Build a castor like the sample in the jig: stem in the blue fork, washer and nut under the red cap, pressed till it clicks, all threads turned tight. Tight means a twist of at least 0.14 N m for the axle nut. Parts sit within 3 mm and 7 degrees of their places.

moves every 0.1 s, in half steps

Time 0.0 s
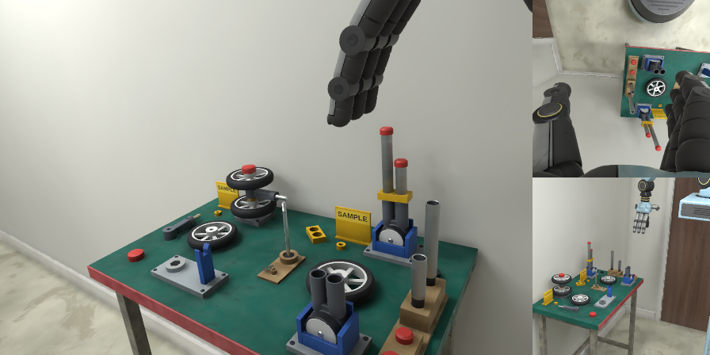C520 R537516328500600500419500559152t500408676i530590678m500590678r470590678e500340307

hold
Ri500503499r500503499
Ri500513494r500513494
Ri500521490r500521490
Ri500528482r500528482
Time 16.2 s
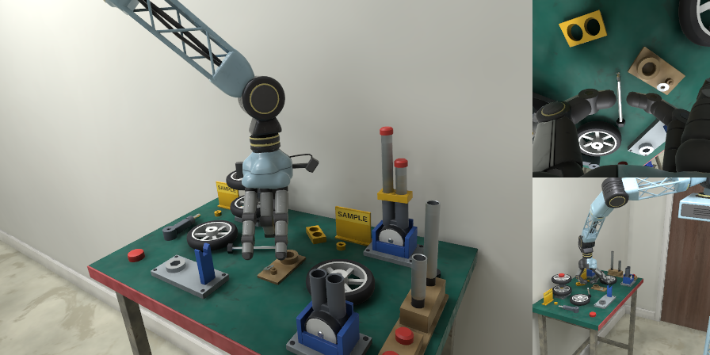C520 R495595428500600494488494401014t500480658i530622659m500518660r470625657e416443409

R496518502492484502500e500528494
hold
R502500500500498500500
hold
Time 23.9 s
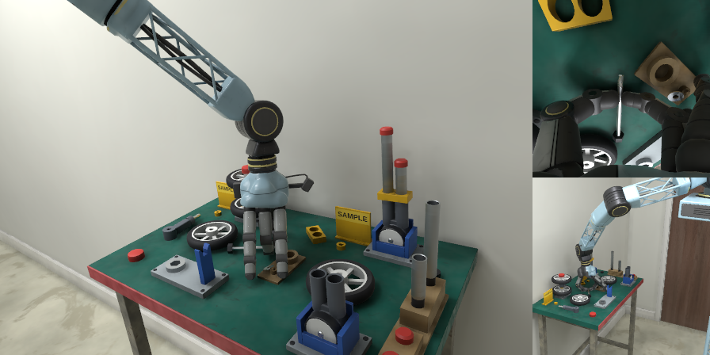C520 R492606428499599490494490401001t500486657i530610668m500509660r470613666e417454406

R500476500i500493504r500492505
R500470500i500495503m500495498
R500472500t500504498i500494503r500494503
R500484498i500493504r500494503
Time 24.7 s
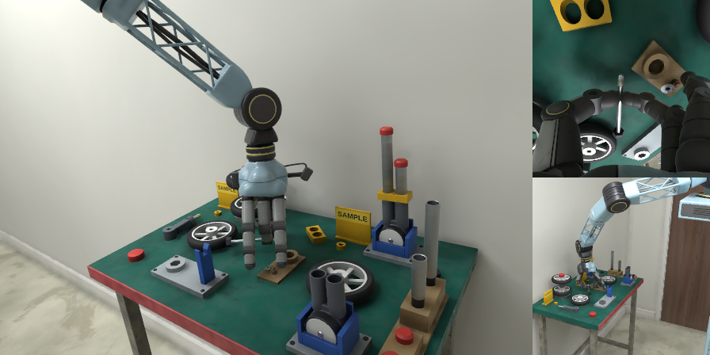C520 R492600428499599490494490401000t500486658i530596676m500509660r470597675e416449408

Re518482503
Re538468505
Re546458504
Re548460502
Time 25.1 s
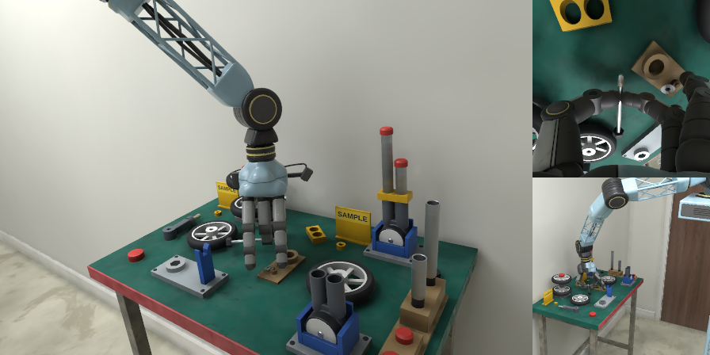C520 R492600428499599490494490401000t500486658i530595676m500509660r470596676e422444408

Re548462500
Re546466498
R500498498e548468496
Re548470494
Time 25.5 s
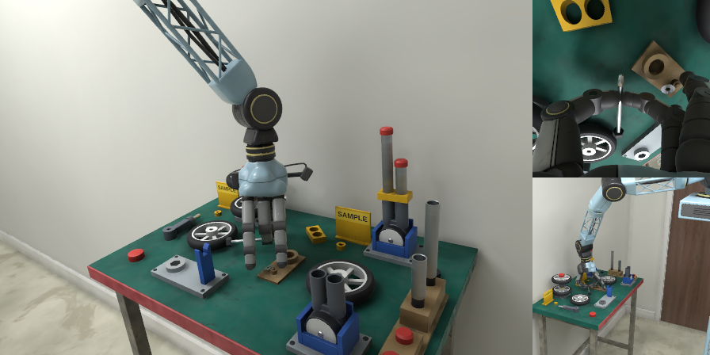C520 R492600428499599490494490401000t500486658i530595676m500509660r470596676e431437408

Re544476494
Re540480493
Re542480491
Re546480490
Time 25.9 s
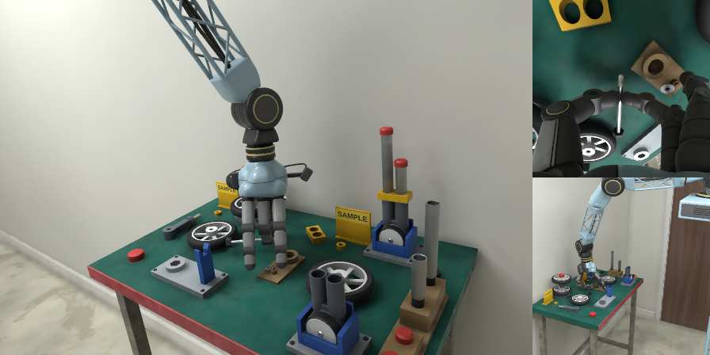C520 R492600428499599490494490401000t500486658i530595676m500509660r470596676e440432406

Re542484489
R500498498e534488491
R498482500500502494500e502470500
R494462500501502484500e461458515
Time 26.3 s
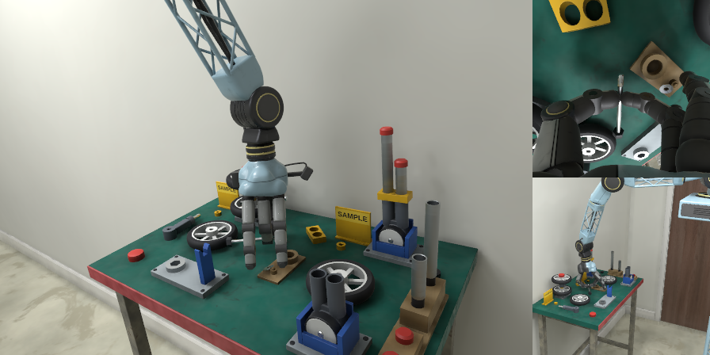C520 R492599428500600490493490401000t500486658i530595676m500509660r470596676e446428405

R486448498499502474500e423446523
R480442493497504468500e391448528
R476442493497504464500
R474450493499502464500
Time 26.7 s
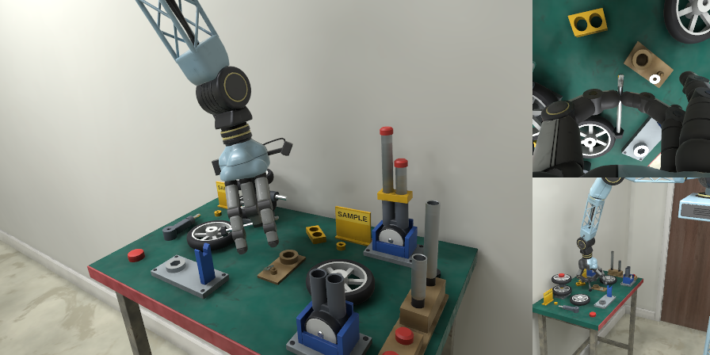C520 R489589428518598490490491401000t500486658i530595676m500509660r470596676e426418410

R470462493499502466500
R472468491497504468500e358516503
R474470491497504468500e356526493
R474470493497502468500e350544485
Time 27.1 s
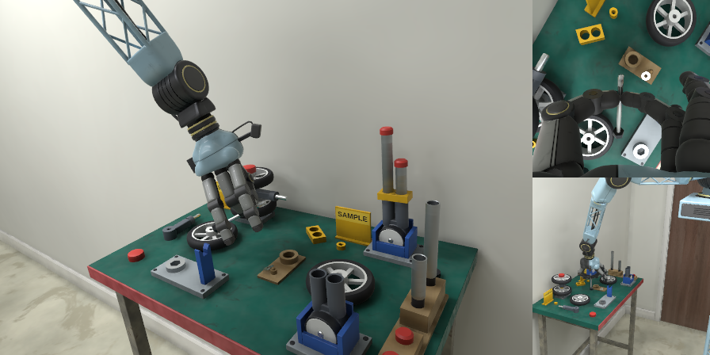C520 R484580426539591488486494401000t500486658i530595676m500509660r470596676e398419411

R468476491497502468500e341558472
R468478493497502468500e349570463
R468482491497502468500e358582453
R468484491497502468500e366586443
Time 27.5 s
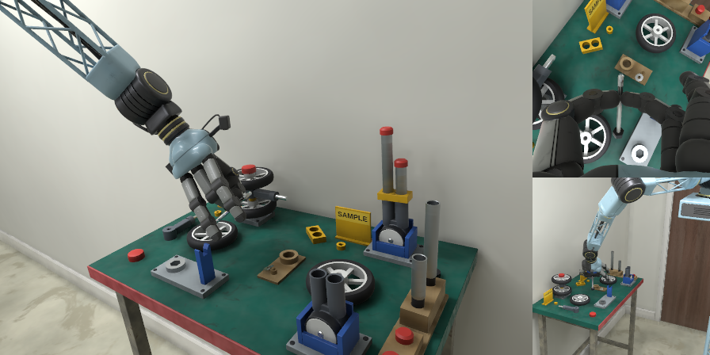C520 R477575425559579486483495402000t500486658i530595676m500509660r470596676e368432405

R468482491497502468500e380586438
R478488493499500478500
hold
R504500498
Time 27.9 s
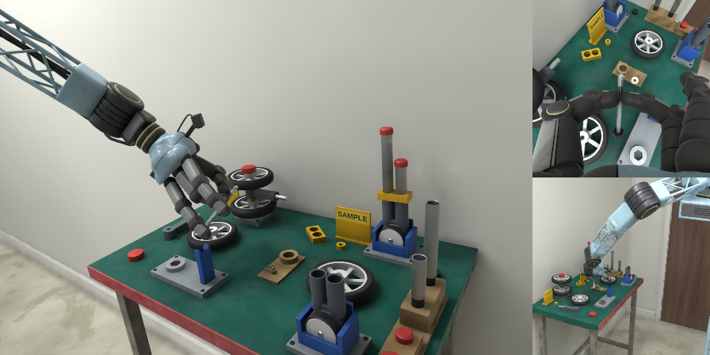C520 R473572423571569485482497402000t500486658i530595676m500509660r470596676e351443396

hold
hold
hold
R496460502508502502500i500499500m500496498r500499500e482468497
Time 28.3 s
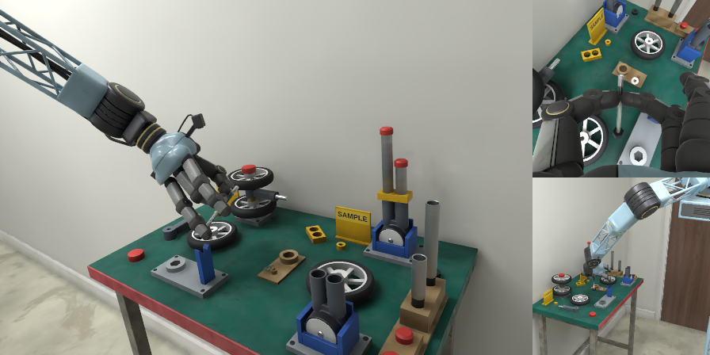C520 R473572423571569485482497402000t500486658i530595676m500509660r470596676e351443396

R490422506518502505500e466430495
R484400507526500507500e464402495
R486406502526500509500e482396499
R490414502526500507500
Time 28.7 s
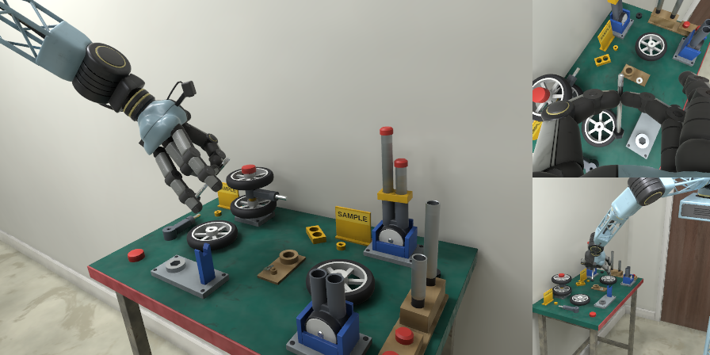C520 R470555425567574496481512402000t500486658i530594676m500509660r470595676e345425396

R492424502524500507500e514382506
R490432502522500507500
R490438500520500505500
R490442500520498505500
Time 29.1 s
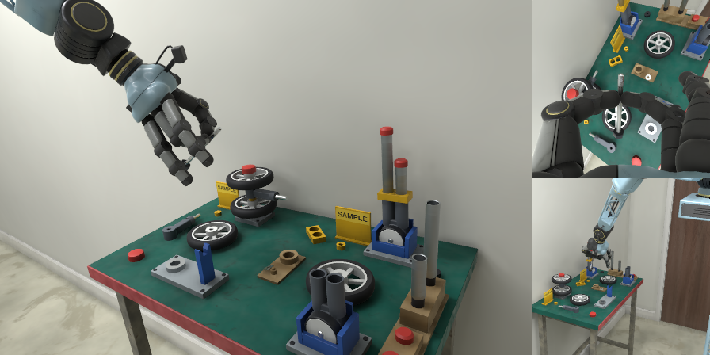C520 R468540425564576509481527406000t500486658i530594676m500509660r470595676e351400397

R490444500520494503500
R488444500522492499500
R486452498516488487500
R482460499511484474500
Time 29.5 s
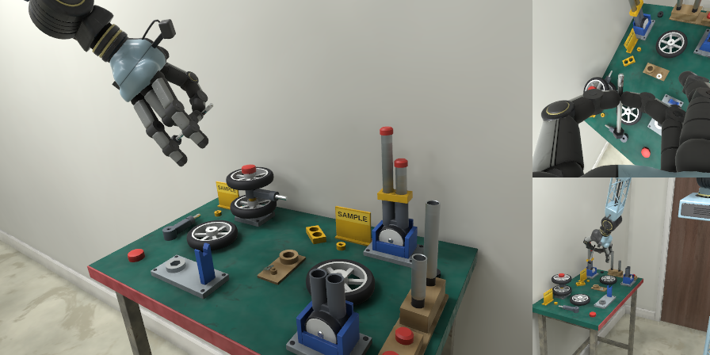C520 R466530425564574522485539409000t500486658i530594676m500509660r470595676e362380397

R482476499503486470500e387564466
R490488500497494470500e385586464
R496494500493498472500e385600458
R496494502493498474500e392604452
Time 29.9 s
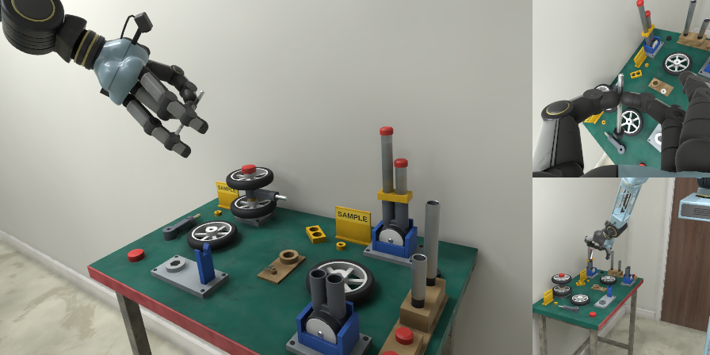C520 R464525425576559527500541409000t500486658i530594676m500509660r470595676e341394390

R490496502493498474500e406604451
R490496502493498474500e431582460
R494494504493502476500e471536483
R496494500493508480500
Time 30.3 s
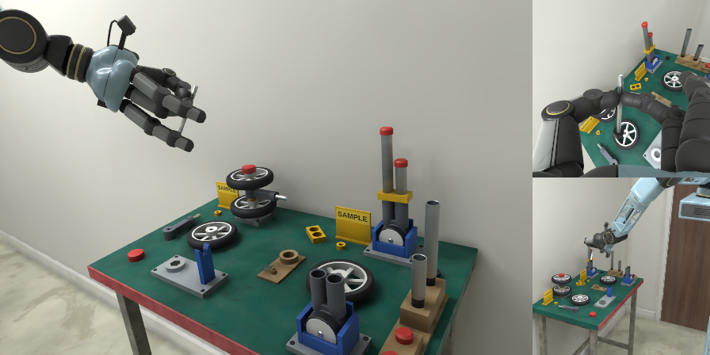C520 R462523426586545525509534406000t500486658i530594676m500509660r470595676e327409383

R494494500493512482500e535472525
R494494500493512484500
R490492498493512482500
R488488498493514480500
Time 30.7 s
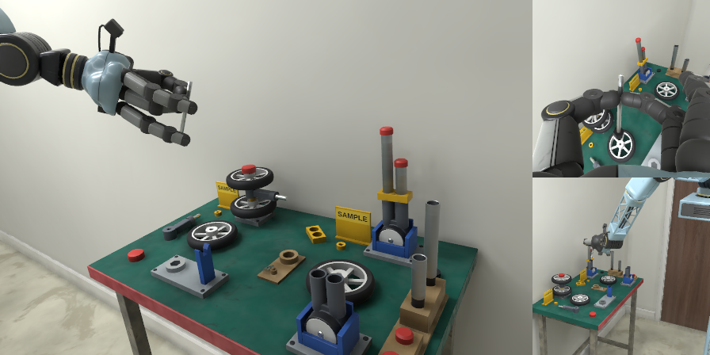C520 R461521425593534515505528404000t500486658i530594676m500509660r470595676e334404388

R484484497493518480500
R482484495493522480500
R480484493493524482500
R482486493492526486500
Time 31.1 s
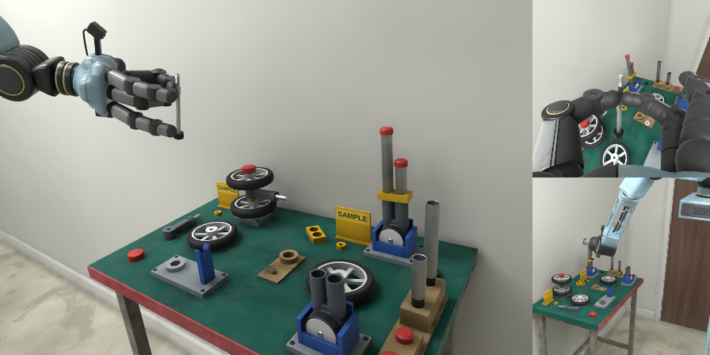C520 R457517424598521499495522403000t500486658i530594676m500509660r470595676e341403392

R482486493490528490500
R482488491490530492500
R482488491490532494500
R480490489490532496500
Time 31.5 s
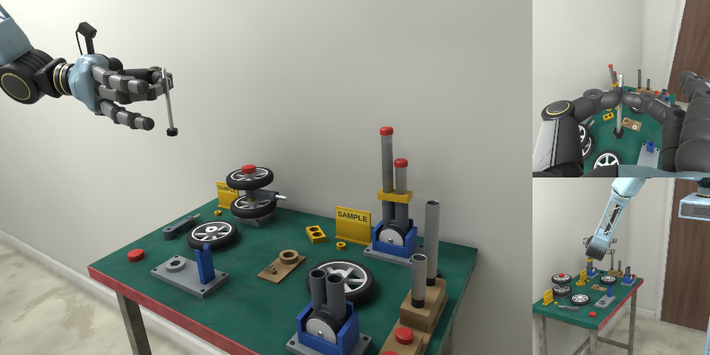C520 R453514422596515477475516405000t500486658i530594676m500509660r470595676e349402397

R480490489488532496500
R480492487488530496500
R481494485486530498500e533520517
R481496485486528498500
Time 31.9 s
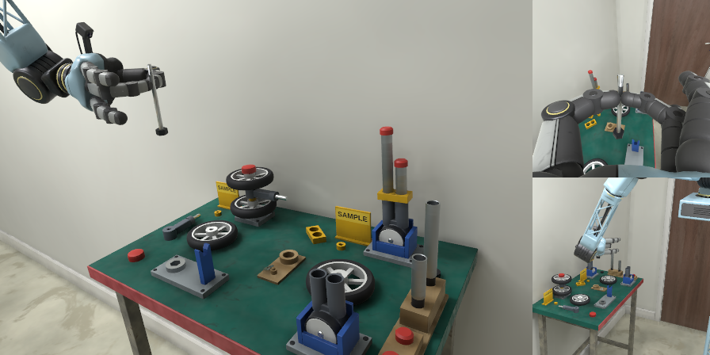C520 R448512419589510456455508411000t500486658i530594676m500509660r470595676e357405401

R481496483486526496500
R481498483484524493500
R483500483484520493500
hold
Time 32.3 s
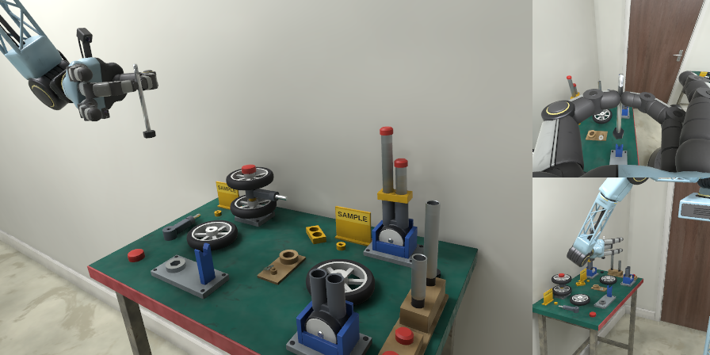C520 R443512415580501440440500420000t500486658i530594676m500509660r470595676e363411403

R498498496
hold
hold
hold
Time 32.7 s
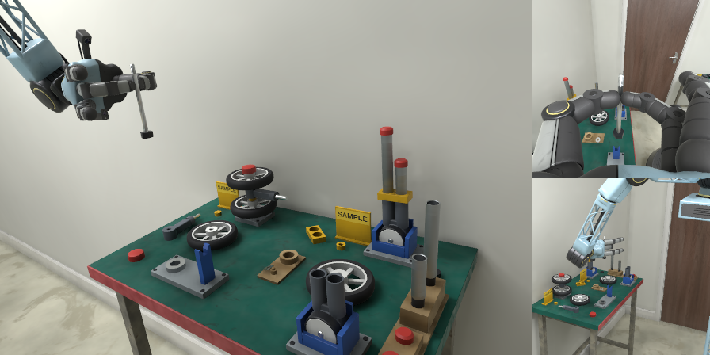C520 R442512415580500439439500420000t500486658i530594676m500509660r470595676e363412404

hold
R502504500
R502510500e498514500
R500520500e498524500
